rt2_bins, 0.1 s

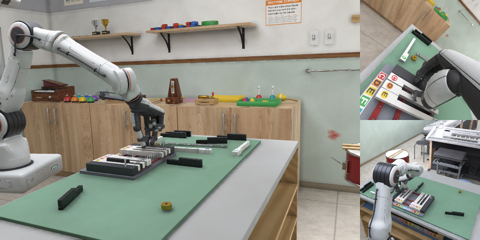R 607 95 70, 4 3 -100, 29 96 4, 20, tips 21 46 176, 34 88 178, 9 87 178, -14 58 89, -31 57 80. Base. Camera 999 -1211 387, -19 97 -17, 98 18 -4

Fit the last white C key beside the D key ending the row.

0 128 128 131 128 128 128 213 128 128 128 128 128 128 128 128 128 128 128 129 128 128 129 128 128 128
